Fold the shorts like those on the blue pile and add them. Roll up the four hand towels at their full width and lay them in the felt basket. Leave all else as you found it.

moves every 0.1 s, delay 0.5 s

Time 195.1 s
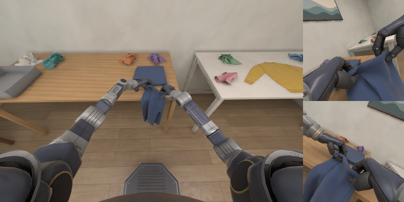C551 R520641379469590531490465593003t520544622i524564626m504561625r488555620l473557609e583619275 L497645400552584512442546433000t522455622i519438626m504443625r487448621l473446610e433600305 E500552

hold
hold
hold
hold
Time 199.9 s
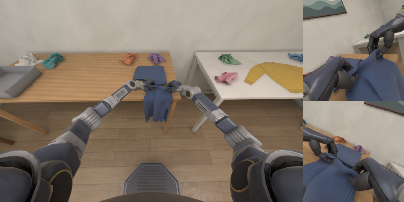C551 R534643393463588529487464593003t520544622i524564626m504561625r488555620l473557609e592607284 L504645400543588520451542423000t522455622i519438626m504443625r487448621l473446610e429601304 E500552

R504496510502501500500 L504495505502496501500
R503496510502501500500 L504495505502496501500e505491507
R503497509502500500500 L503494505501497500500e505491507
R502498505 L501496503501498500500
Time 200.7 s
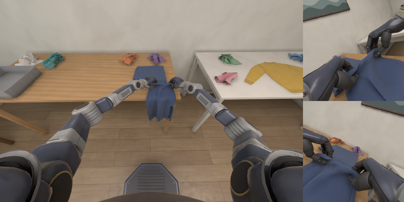C551 R539642403462587532488461591003t520544622i524564626m504562625r488555620l473557609e592601290 L507642404538589527457542420000t521455622i519438626m504443625r487448621l473446610e430595308 E500552

hold
R499499499
R498499499 L499498497
hold
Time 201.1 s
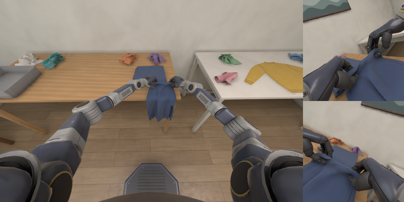C551 R539641404462587532488461591003t520544622i524564626m504561625r488555620l473557609e591600291 L508642405538589527458543420000t521455622i519438626m504443625r487448621l473446610e431593309 E500552

R499499498
hold
hold
hold
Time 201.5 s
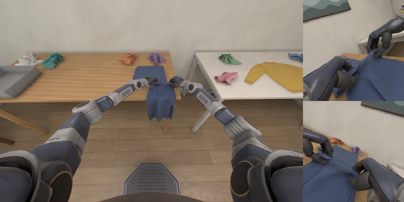C551 R539641404462587532488461591003t520544622i524564626m504561625r488555620l473557609e591600291 L508642405538589527458543420000t521455622i519438626m504443625r487448621l473446610e431593309 E500552

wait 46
R499495501 L500495501
R499493504 L500492504500499500500
R498492505 L499491506
R498492505 L499491505500499501500
R498492505 L499491505
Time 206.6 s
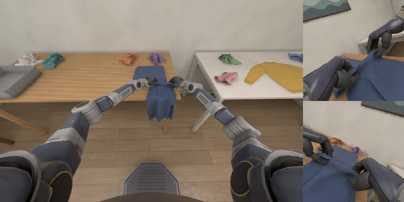C551 R539642404462587532488461591003t520544622i524564626m504562625r488555620l473557609e591601291 L507642405538589527458543420000t521455622i519438626m504443625r487448621l473446610e430593309 E500552

R499492504 L499490505500499500500
R499491504 L499491505500498500500
R499492504 L499491505
R498495502
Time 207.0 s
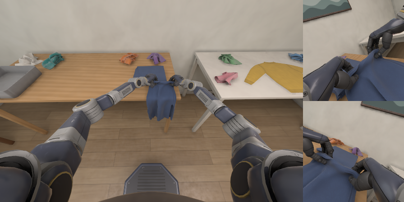C551 R539639406462587532488461591003t520544622i524564626m504562625r488555620l473557609e591599293 L507639407537589527459542419000t521455622i519438626m504443625r487448621l473446610e432592310 E500552

L499497500
hold
hold
hold
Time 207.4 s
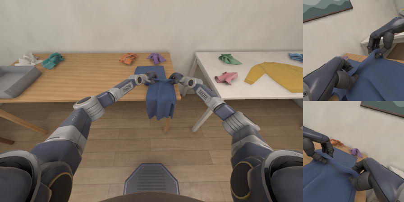C551 R539636408461587532488461591003t520544622i524564626m504562625r488555620l473557609e590597295 L507636410536589528460542418000t521455622i519438626m504443625r487448621l473446610e433589311 E500552

B504500500
B513501500
B524502500
B534503501
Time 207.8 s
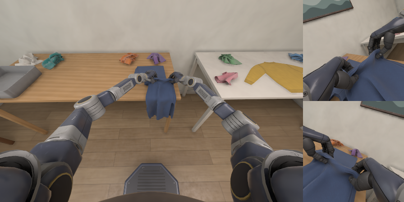C551 R538635409462587532488461591003t520544622i524564626m504562625r488555620l473557609e589597296 L507635411536589528460542418000t521455622i519438626m504443625r487448621l473446610e434589312 E500552

B540503501
B543504501
B540504501
L500496496 B534503500
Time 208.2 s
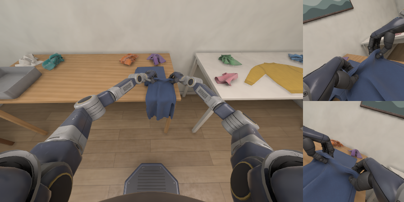C551 R538635410462586532488460591003t520544622i524564626m504562625r488555620l473557609e589597296 L507634412536589529460542419000t521455622i519438626m504443625r487448621l473446610e434589312 E500552

B524501500
B513501500
hold
hold
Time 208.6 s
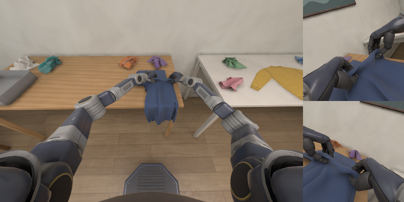C551 R538636409461587532488461591003t520544622i524564626m504562625r488555620l473557609e589597293 L507636411536589528460542418000t521455622i519438626m504443625r487448621l473446610e435589309 E500552

hold
R499500500
hold
hold
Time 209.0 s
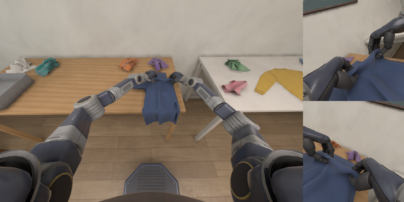C551 R538636408462587532488461591003t520544622i524564626m504562625r488555620l473557609e590597294 L507635410536589528460542418000t521455622i519438626m504443625r487448621l473446610e434588310 E500552

hold
hold
hold
hold
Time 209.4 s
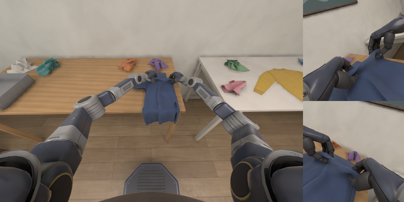C551 R538635409462587532488461591003t520544622i524564626m504562625r488555620l473557609e589597296 L507635411536589528460542418000t521455622i519438626m504443625r487448621l473446610e434589312 E500552

hold
hold
hold
B501500500
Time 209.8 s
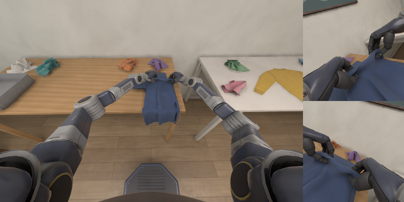C551 R538635409462587532488461591003t520544622i524564626m504562625r488555620l473557609e589597296 L507635411536589528460542418000t521455622i519438626m504443625r487448621l473446610e434589312 E500552

B507502500
B516504500
B526507500
B535509500
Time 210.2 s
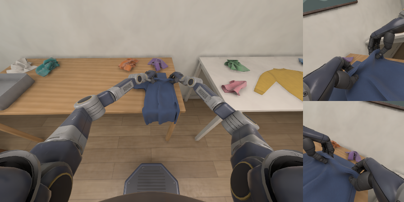C551 R538636409462587532488461591003t520544622i524564626m504562625r488555620l473557609e589597296 L507635411536589528460542418000t521455622i519438626m504443625r487448621l473446610e434589312 E500552

B542511499
B546511499
B547512499
B547512500
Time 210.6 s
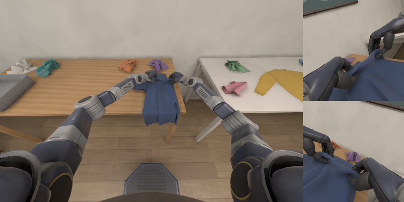C551 R538635410461586532488460591003t520544622i524564626m504562625r488555620l473557609e589597296 L507634412536589529460542418000t521455622i519438626m504443625r487448621l473446610e434589312 E500552

B544511500
L499498497 B538509500
B531508499
B523506500
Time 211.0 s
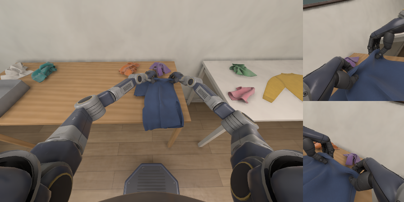C551 R538636409462587532488461591003t520544622i524564626m504562625r488555620l473557609e590597293 L507635411536589528460542418000t521455622i519438626m504443625r487448621l473446610e435589309 E500552

B513503500
hold
hold
hold
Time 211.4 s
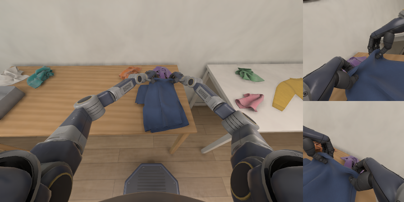C551 R539636408462587532488461591003t520544622i524564626m504562625r488555620l473557609e590597293 L507636410536589528460542418000t521455622i519438626m504443625r487448621l473446610e435589309 E500552

hold
hold
hold
hold
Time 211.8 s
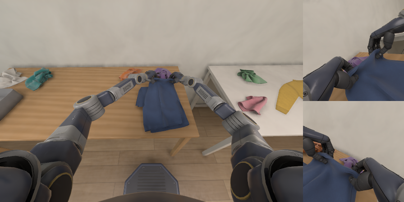C551 R539635408462587532488461591003t520544622i524564626m504562625r488555620l473557609e590597295 L507635410536589528460542418000t521455622i519438626m504443625r487448621l473446610e434588311 E500552

hold
hold
hold
R496496498 L497496499
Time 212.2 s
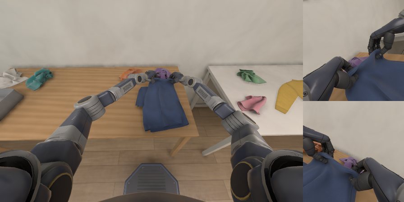C551 R538636409462587532488461591003t520544622i524564626m504562625r488555620l473557609e589597296 L507635411536589528460542418000t521455622i519438626m504443625r487448621l473446610e434589312 E500552

R493493497501500500500 L494492500501499501500
R492492496 L493490500502499501500
R493492496502500500500 L493490500502499501500
R493491496 L493490500
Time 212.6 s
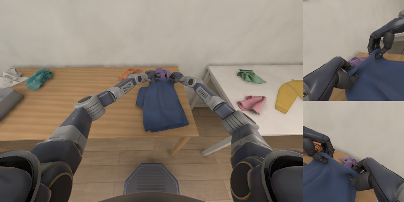C551 R538635409462587532488461591003t520544622i524564626m504562625r488555620l473557609e589597296 L507635411536589528460542418000t521455622i519438626m504443625r487448621l473446610e434589312 E500552

R492492496 L494490501501499501500
R492492496501500501500 L494490501502499501500
R492493496 L493491500
R492493496501501500500 L493491500
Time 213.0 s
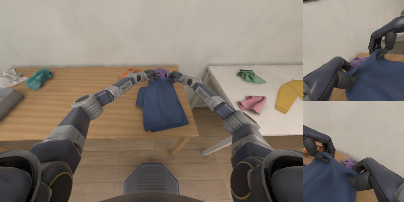C551 R536633408462586533488460591003t520544622i524564626m504562625r488555620l473557609e590596296 L505633412534589530461543419000t521455622i519438626m504443625r487448621l473446610e432587312 E500552

R491494497 L493491500
R491495497 L492491501
R491495497 L492491501
R491495497 L493491500
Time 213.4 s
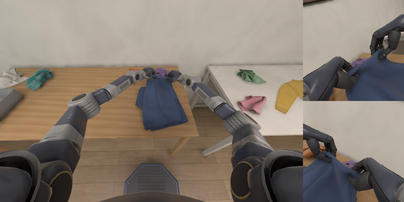C551 R533630407461585534488458590003t520544622i524564626m504562625r488555620l473557609e590596295 L502629413533589532461544419000t521455622i519438626m504443625r487448621l473446610e430585312 E500552

R491495497 L493492500
R491495497e498496504 L492492500
R492495497e498496504 L492492500
R495496498 L496494500
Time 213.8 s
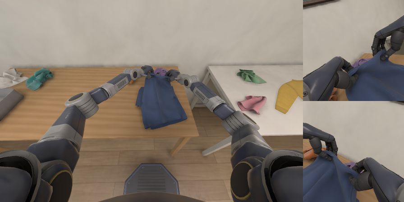C551 R530628406461585535489458590003t520544622i524564626m504562625r488555620l473557609e590597295 L499626414533589532461544419000t521455622i519438626m504443625r487448621l473446610e428585312 E500552

L499497499
hold
hold
hold
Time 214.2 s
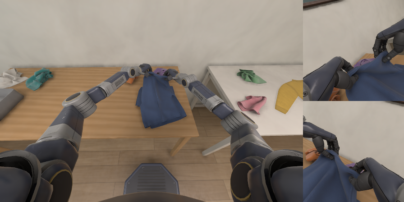C551 R526626406461585535489458590003t520544622i524564626m504562625r488555620l473557609e589597296 L496623415533589532461544419000t521455622i519438626m504443625r487448621l473446610e426584312 E500552

B501501500
B503502500
B505502500
B506502500
B507503500
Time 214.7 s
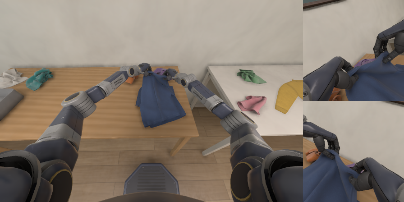C551 R525626406461585535489458590003t520544622i524564626m504562625r488555620l473557609e588597296 L495622415533589532461544419000t521455622i519438626m504443625r487448621l473446610e426583312 E500552

B508504500
B509504500
L499498498 B509505500
B509505500
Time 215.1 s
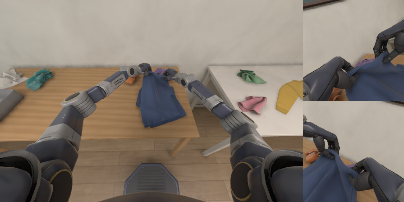C551 R525626406461585535489458590003t520544622i524564626m504562625r488555620l473557609e589597296 L495622415533589532461544419000t521455622i519438626m504443625r487448621l473446610e426583312 E500552

B508504500
R499499498 B508503500
B507503500
B506503500
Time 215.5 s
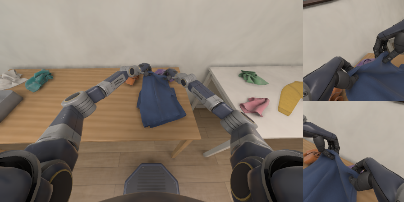C551 R525626406461585535489458590003t520544622i524564626m504562625r488555620l473557609e589596296 L496622415533589532461544419000t521455622i519438626m504443625r487448621l473446610e426583311 E500552

B504502500
B502501500
hold
B501500500
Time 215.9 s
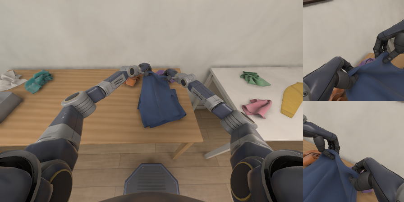C551 R525626406461585535489458590003t520544622i524564626m504562625r488555620l473557609e589597296 L496622415533589532461544419000t521455622i519438626m504443625r487448621l473446610e426583311 E500552

hold
B501501500
B501501500
B502501500
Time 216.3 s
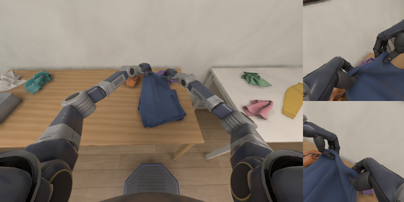C551 R525626405461585535489458590003t520544622i524564626m504562625r488555620l473557609e589597296 L496622415533589532461544419000t521455622i519438626m504443625r487448621l473446610e426583312 E500552

B503501500
B503502500
B503502500
B504502500
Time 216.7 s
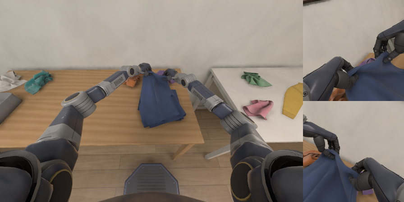C551 R525626406461585535489458590003t520544622i524564626m504562625r488555620l473557609e588597296 L495622415533589532461544419000t521455622i519438626m504443625r487448621l473446610e426583312 E500552

B504502500
B504502500
B504502500
B505502500
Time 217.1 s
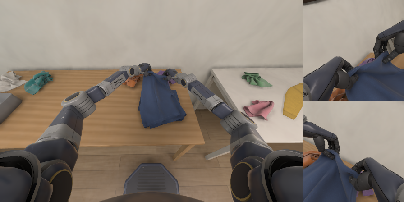C551 R525626406461585535489458590003t520544622i524564626m504562625r488555620l473557609e588597296 L495622415533589532461544419000t521455622i519438626m504443625r487448621l473446610e426583312 E500552

B505502500
B505502500
B504502500
B504502500
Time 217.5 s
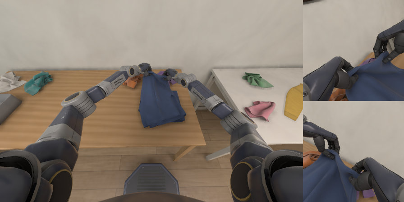C551 R525626406461585535489458590003t520544622i524564626m504562625r488555620l473557609e588597296 L496622415533589532461544419000t521455622i519438626m504443625r487448621l473446610e426583312 E500552

B505502500
B505502500
B504502500
B504502500
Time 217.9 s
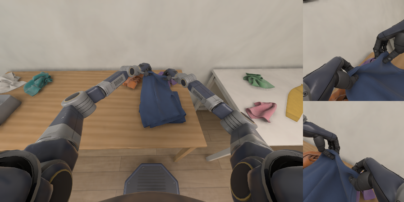C551 R525626406461585535489458590003t520544622i524564626m504562625r488555620l473557609e588597296 L496622415533589532461544419000t521455622i519438626m504443625r487448621l473446610e426583312 E500552

B504502500
B504502500
B504502501
B503502501
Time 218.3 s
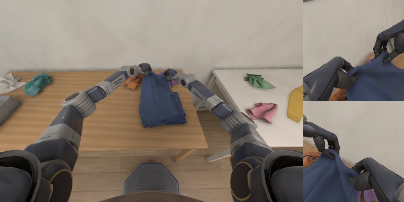C551 R525626406461585535489458590003t520544622i524564626m504562625r488555620l473557609e588597296 L495622415533589532461544419000t521455622i519438626m504443625r487448621l473446610e426583312 E500552

B502502500
B502501499
B502501500
B502501500
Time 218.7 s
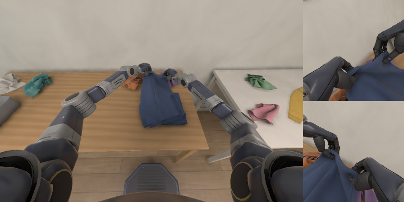C551 R525626406461585535489458590003t520544622i524564626m504562625r488555620l473557609e588597296 L496622415533589532461544419000t521455622i519438626m504443625r487448621l473446610e426583312 E500552

hold
hold
hold
hold
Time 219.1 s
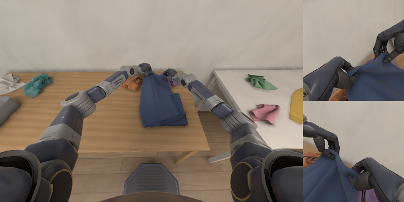C551 R525626406461585535489458590003t520544622i524564626m504562625r488555620l473557609e589597296 L496622415533589532461544419000t521455622i519438626m504443625r487448621l473446610e426583312 E500552

R505498500501500500500 L505498499501499500500
R510497502502500500500 L510498500502498501500
R512497502503500500500 L512498501503498501500
R512497502503500500500 L512497501503499501500
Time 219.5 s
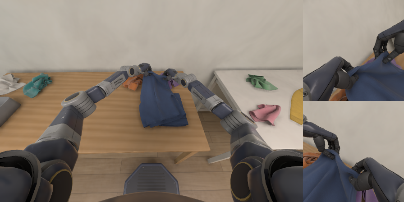C551 R525626406461585535489458590003t520544622i524564626m504562625r488555620l473557609e588597296 L496622415533589532461544419000t521455622i519438626m504443625r487448621l473446610e426583312 E500552

R512497502503501500500 L512497500503499501500
R511496502503501500500 L512497500503498501500
R511497501503500500500 L512498500503498501500
R511497501503500501500 L512498500503498501500
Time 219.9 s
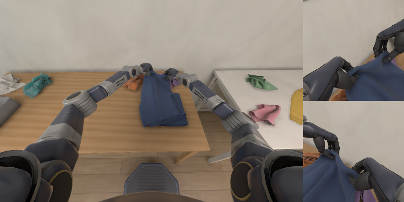C551 R528625407461585537488456589003t520544622i524564626m504562625r488555620l473557609e589596296 L498622416531588534462545419000t521455622i519438626m504443625r487448621l473446610e427583313 E500552

R511497502503500501500i496476490 L512498501503498501500
R511496502503500500500e505494501 L512498501503498501500e514498502
R512496501 L512498499
R512497499 L512497499
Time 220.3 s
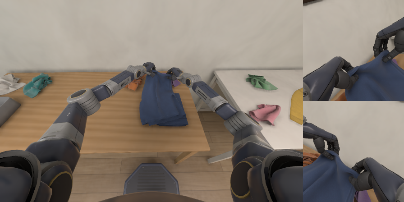C551 R533624408462583541489452587003t520544622i524564626m504562625r488555620l473557609e591596295 L504621417529587539463548420000t521455622i519438626m504443625r487448621l473446610e431582314 E500552

R511497499 L512497499
R511497499 L512497499
R511497499 L512497499
R512497499 L512497499
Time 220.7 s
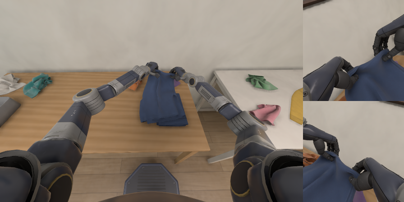C551 R539623410461581544489449585003t519544622i522564626m504561625r488555620l473557609e594594294 L509621418527586543464550422000t521454622i519438626m504443625r487448621l473446610e436581315 E500552

R512497499e501500499 L512497499
R511497499e501500499 L512497499
R511497499e500501499 L511497499
R510497498e500502499 L511498498
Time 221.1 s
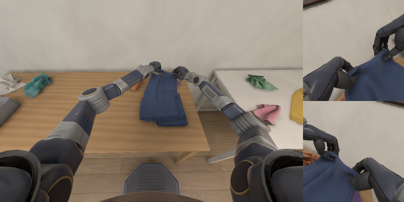C551 R544623410461581544489449585003t519544622i522564626m504561625r488555620l473557609e595594293 L514620419527586543464550421000t521454622i519438626m504443625r487448621l473446610e441581316 E500552

R510497498e500502499 L511497498
R510497497e500501499 L510497498
R510497497e500501499 L510497498
R510497498e500502499 L510497498
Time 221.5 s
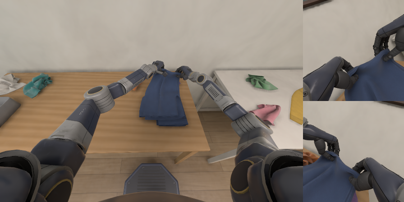C551 R549622410461581544489449585003t519545622i522564626m504561625r488555620l473557609e597594291 L520619420527586543464550421000t521454622i519438626m504443625r487448621l473446610e447579316 E500552

R510498498e500501500 L510497497
R509497498 L509497497
R505497498 L505498497
hold
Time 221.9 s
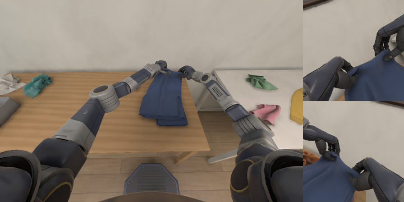C551 R554621410461581544489449585003t519545622i522564626m504561625r488555620l473557609e597595290 L525619420527586543464550421000t521454622i519438626m504443625r487448621l473446610e452578316 E500552

hold
hold
hold
hold
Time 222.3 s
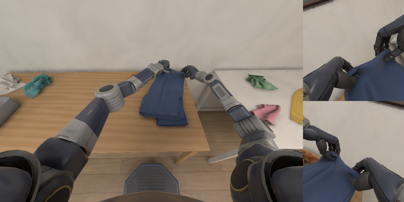C551 R559621410461581544489448585003t519545622i522564626m504561625r488555620l473557609e598595289 L530618420527586543464550422000t521454622i519438626m504443625r487448621l473446610e458577316 E500552

L498499496
hold
hold
hold
hold
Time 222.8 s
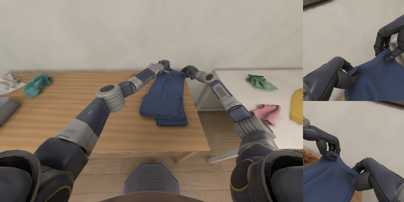C551 R559621409461581544489449585003t519545622i522564626m504561625r488555620l473557609e598595289 L530618420527586543464550422000t521454622i519438626m504443625r487448621l473446610e459577316 E500552

R496497502501500500500 L495498498501500500500
R493496505502500500500 L491497498502500500500
R492496506503500500500 L489497498503500500500
R492496506503500500500 L490497498503500499500
R492496506503500500500 L490497498
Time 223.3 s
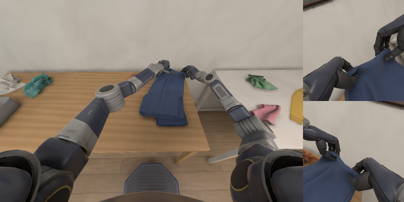C551 R559621409461581544489449585003t519545622i522564626m504561625r488555620l473557609e598595289 L530618420527586543464550422000t521454622i519438626m504443625r487448621l473446610e458577316 E500552

R492496506 L491497498502499499500
R492496506502501500500 L491497498503499500500
R492496506503501500500 L491498498503500500500
R491496505 L489498499
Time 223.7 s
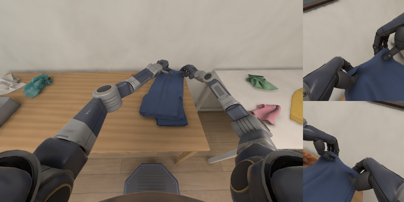C551 R557620412461580546489447584003t519545622i522564626m504561625r488555620l473557609e596595290 L527618420527585545464552423000t521454622i519438626m504443625r487448621l473446610e455578316 E500552

R489496505 L489499499e493496501
R489496505 L489498498
R490496505 L489498498
R490496505 L489499498
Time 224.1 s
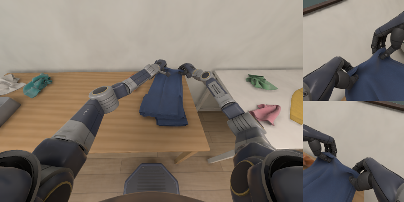C551 R554619415461578548489444582003t519545622i522564626m504562625r488555620l473557609e593596293 L523617421527583548465555424000t521454622i519438626m504443625r487448621l473446610e451580316 E500552

R490496505 L489498499
L493498498
R497498499
hold
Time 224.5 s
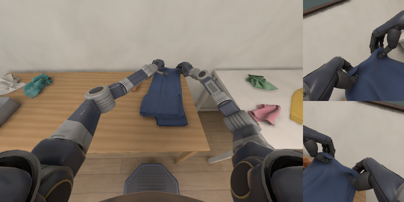C551 R550618418461578550490443581003t519545622i522564626m504562625r488555620l473557609e590595296 L519617422527583549465556425000t521454622i519438626m504443625r487448621l473446610e447579316 E500552

R500498498
hold
hold
hold
